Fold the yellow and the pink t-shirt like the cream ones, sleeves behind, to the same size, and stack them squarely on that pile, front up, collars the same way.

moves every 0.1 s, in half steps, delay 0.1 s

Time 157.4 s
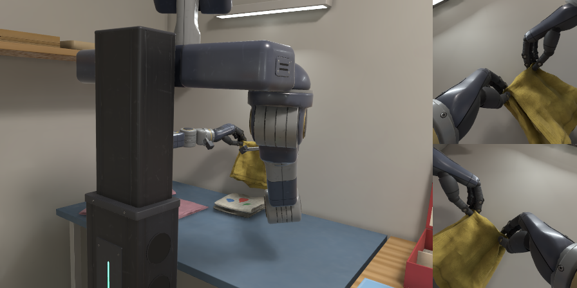C509 R554561610514554583501416555000t521545622i522561627m504556626r487550622l472553610e547578479 L529561627568557545442580487000t518452622i521438627m504445625r488449622l472447610e419560553

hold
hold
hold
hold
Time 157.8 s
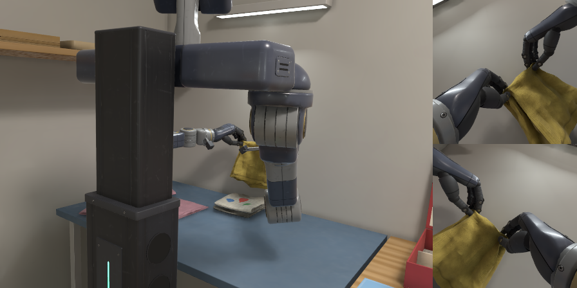C509 R554561610514554583501416555000t521545622i522561627m504556626r487550622l472553610e547578479 L529561627568557545442580487000t518452622i521438627m504445625r488449622l472447610e419560553

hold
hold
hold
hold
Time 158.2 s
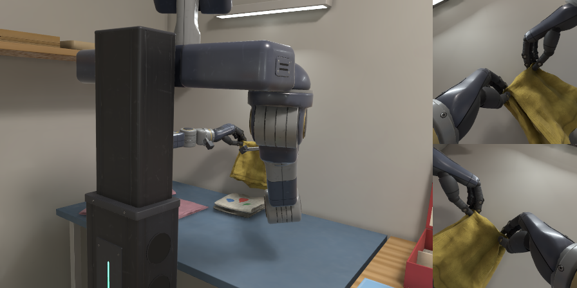C509 R554561610514554583501416555000t521545622i522561627m504556626r487550622l472553610e547578479 L529561627568557545442580487000t518452622i521438627m504445625r488449622l472447610e419560553

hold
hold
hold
R500500498502502500500 L502502500502502500500
R502506500502504498500 L504506502
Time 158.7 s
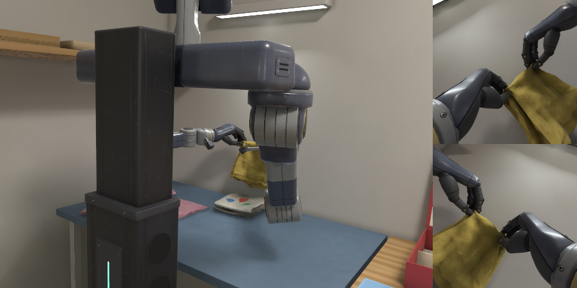C509 R554561611514554583501416555000t521545622i522561627m504556626r487550622l472553610e546578479 L529561627569557545442580487000t518452622i521438627m504445625r488449622l472447610e419561553

R502510502502506498500 L504510506502504500500
R502512502502508500500 L506512508502508500500
R502518502502508500500 L506518510502508500500
R502522502502508498500 L506522510502508498500
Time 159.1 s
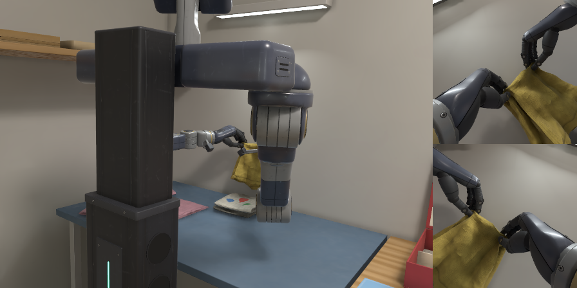C509 R555564612518553583503416554000t521545622i522561627m504556626r487550622l472553610e537579480 L530564629571556543441580491000t518452622i521438627m504445625r488449622l472447610e423563553

R502528500500508498500 L506526508500508498500
R500530498500506500500 L504530504500506500500
R498534498500506500500 L502534502500504500500
R498534496500506500500 L500534500500504500500
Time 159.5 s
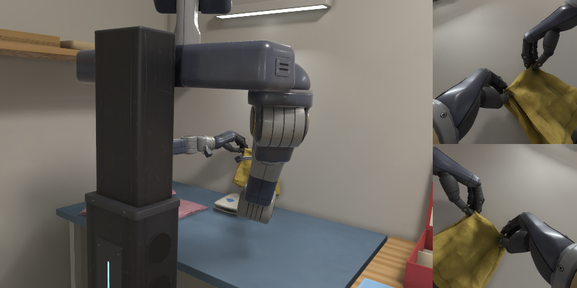C509 R555571612523553582505416553000t521545622i522561627m504556626r487550622l472553610e527578481 L531571631573556539442581494000t518452622i521438627m504445625r488449622l472447610e429566553

R498530494 L500530498
R498524494 L498522496
R494516486 L492514486
R488508476498498502500 L484508476500498502500
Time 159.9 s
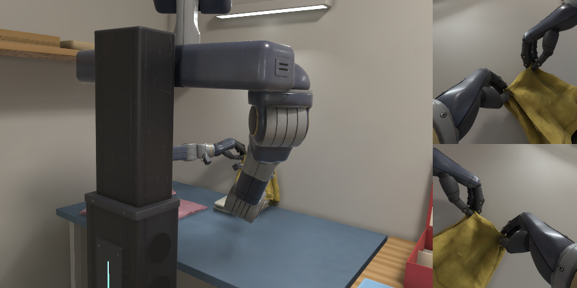C509 R554577612525553581506416553000t521545622i522561627m504556626r487550622l472553610e522578480 L531577631574556538442581495000t518452622i521438627m504445625r488449622l472447610e430569551

R484504468 L478504468498496504500
R480504464498496502500 L476504462496496504500
R480506466496496504500 L476506462496496502500t499490495i499515494
R484508468496496504500 L480508466496498502500t500486494i499517494m500505498
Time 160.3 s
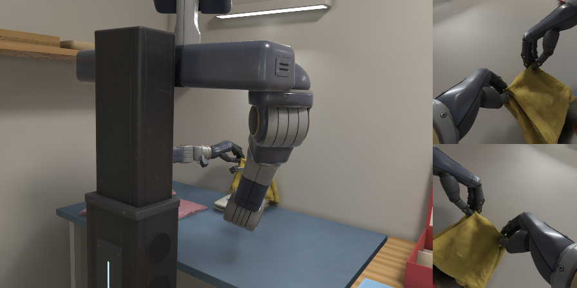C509 R550579605521556580506417556000t521545622i522561627m504556626r487550622l472553610e524583473 L526579623571558539440580491000t518452622i521438627m504445625r488449622l472447610e422571545

R482510472498496502500 L482508468496498502500t499491496i500514495m500503498
R486512472498496502500t496512495i499485495m501494497 L482510468498496502500
R484510472496496504500t496510496i499486495m501495497 L480512468498496504500
R486512472496496504500 L482512468496498504500
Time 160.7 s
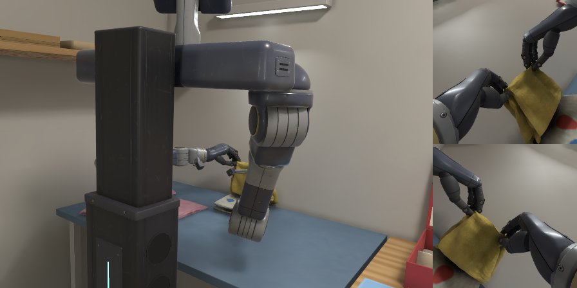C509 R546582599518558580506418558000t521545622i522561627m504556626r487550622l472553610e526587467 L522582617569560540439578488000t518452622i522438627m504445625r488449622l472447610e416573539

R486512472496498502500 L484512470496498502500t499490496i498515495m501504499
R486514472496498502500 L484514470496496502500t498491497
R486516474496496504500 L484516472496496504500i498514495
R488518476496496504500 L484516474494498504500
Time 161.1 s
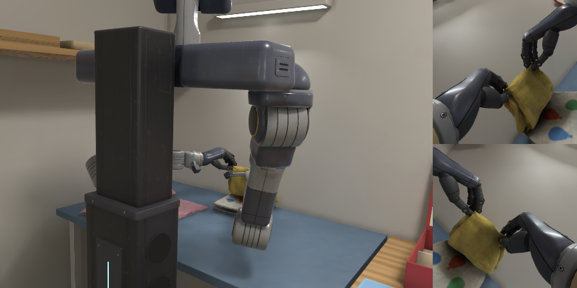C509 R543585594515561578506421560000t521545622i522561627m504556626r487550622l472553610e528590461 L518585611567563540438577484000t518452622i521438627m504445625r488449622l472447610e412574534

R488518476496498504500 L486516476494498504500t499491496i499515495m500504498r500501500l500501500
R488518478494498504500 L486518476496498504500
R488520478494498502500 L486520476496498504500
R490520478496498502500 L488520476494500504500
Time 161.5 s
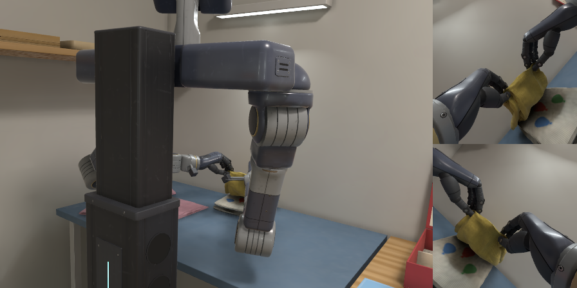C509 R540590589512564576508423564000t521545622i522561627m504556626r487550622l472553610e528591456 L515590606565566538436574480000t518452622i521438627m504445625r488449622l472447610e408573529

R492522480494498504500 L488520478494500504500
R492518484494498504500 L490518482494498504500t499489495i499516495m500505498
R494516484496500504500 L492516484494498504500t499490496i499515495m500504498
R494514486496500502500 L492514486
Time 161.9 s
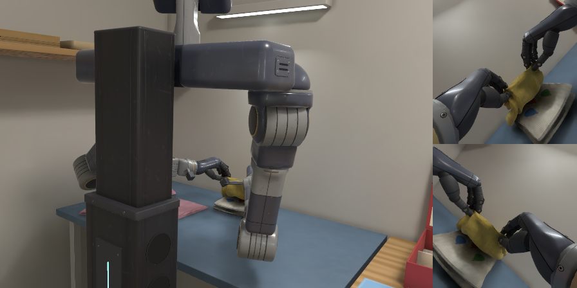C509 R537595585509568573509426567000t521545622i522561627m504556626r487550622l472553610e529592453 L512595601562570536434571475000t518452622i522438627m504445625r488449622l472448610e405572527

R494510490498500502500 L494510490498500502500
R498506492498500502500 L496506492498500502500
R500504496
hold
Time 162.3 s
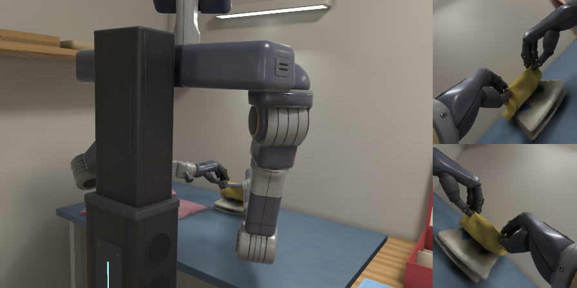C509 R537597584508569572510428568000t521545622i522561627m504556626r487550622l472553610e529593452 L511597600561571535433570474000t518452622i521438627m504445625r488449622l472448610e404572526

hold
R500498496
hold
R498502494 L498500496498500500500
R498506490498498502500 L498504492498500502500
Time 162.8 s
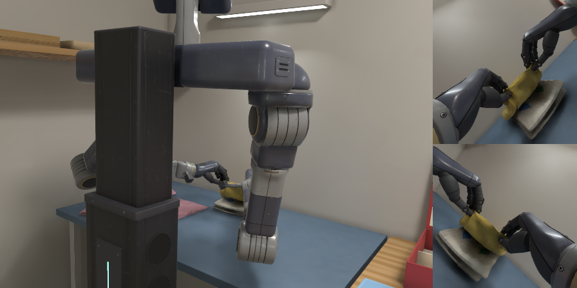C509 R536597584508569572510428569000t521545622i522561627m504556626r487550622l472553610e528593452 L511597600561572534433570474000t518452622i521438627m504445625r488449622l472448610e404572527

R496508486 L496508488498500502500
R494510484496500502500 L492510486496500502500
R492510484496500504500 L490512484494500504500
R492512484496500504500 L492512486494500504500e494496496
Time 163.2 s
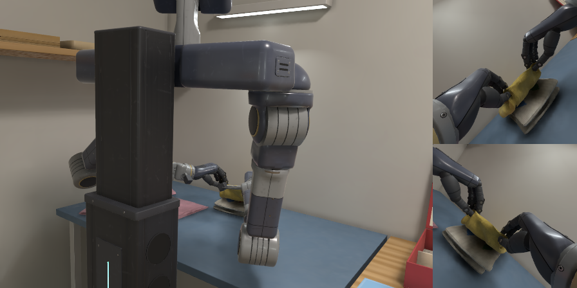C509 R535600581506571570511430571000t521545622i522561627m504556626r487550622l472553610e529593449 L510600597559574532432567471000t518452622i521438627m504445625r488449622l472448610e402570526

R492514484494500504500 L492512486496500504500e496500494
R494514486494500504500 L492514486496500504500e492496496
R494512486496500502500 L492514486496500504500e492492500
R492514486496500502500 L494514486494500502500
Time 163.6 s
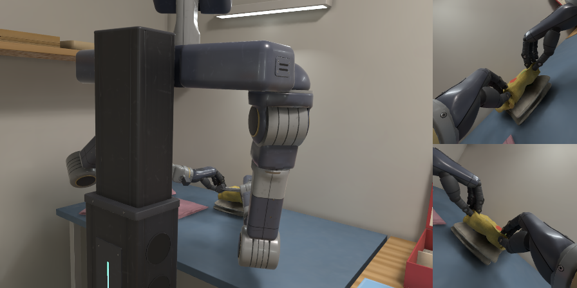C509 R533603578504574567512433573000t521545622i522561627m504556626r487550622l472553610e529594447 L508604594557577529430564469000t518453623i521438627m504445625r488449622l472448610e401570525

R494514486494500504500 L494512486494500502500
R494514486494500504500 L492512486494500504500
R496510488 L494510490
R496508492498500502500 L496508492498500502500
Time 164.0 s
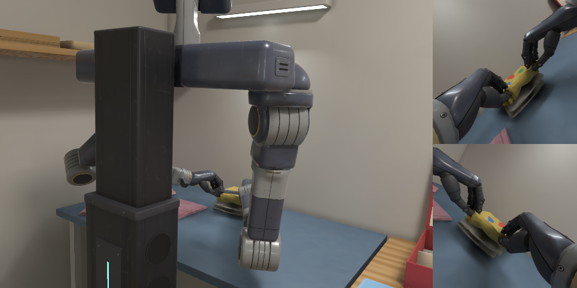C509 R532607576502577564514436576000t521545622i522561627m504556626r487550622l472553610e529594445 L507607592556579526429562467000t518453623i521438627m504445625r488449622l472448610e400569524

R498504494 L498504494
hold
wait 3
R502498496
R504498496
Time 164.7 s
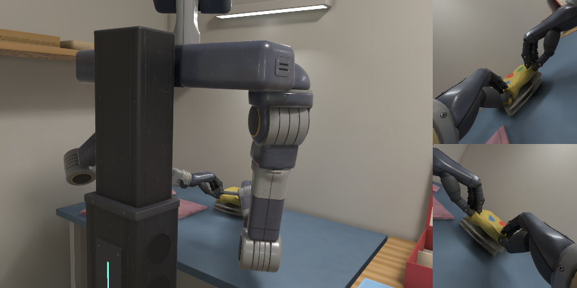C509 R532607575502577564514437576000t521545623i522561627m504556626r487550622l472553610e529594445 L506607592556579525428561466000t518453623i521438627m504445625r488449622l472448610e399568524

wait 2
Rt496512495i498485495m500494497
Rt497516493i498483494m500493497
Rt497513494i499485494m500495497r500501500l500501500 Lt498492497i499513496m501503499r500499500l500499500
R502496498t496500499i500494497m500502499r500508501l500506500 L500496498t498504500i499506498m500496500r499492501l500494500
Rt495486501i500503498m500509499r500516501l500514500 L502494500t497516501i499498498m500490500r500489500l499486500
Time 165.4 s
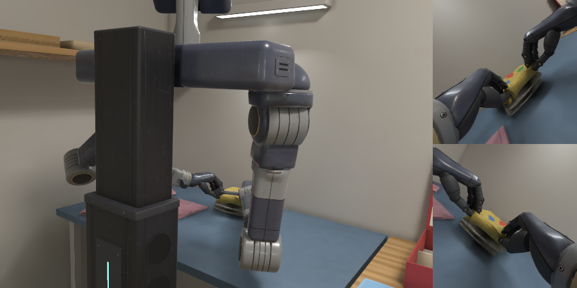C509 R532607575502577564514437576000t521545622i521561627m504556626r487551622l472553610e530594445 L506607592556579525428561466000t518453623i521438627m504445625r488449622l472447610e399568524

R502494500t494481502i500506499m500511500r500512500l500514500 L502494500t497520502i500495499m500488500r500486500l500488500
R502494500t496482502i500508500m500510500r500508499l500508500 L502494498t497519501i500492499r500489500l499489500
R500494500t498490501m500505500r500505499l501506499 L504494496t499510501i500495500r500493500l501494500
R500494500t500497500i500502500m500501500 L504494498t500503500
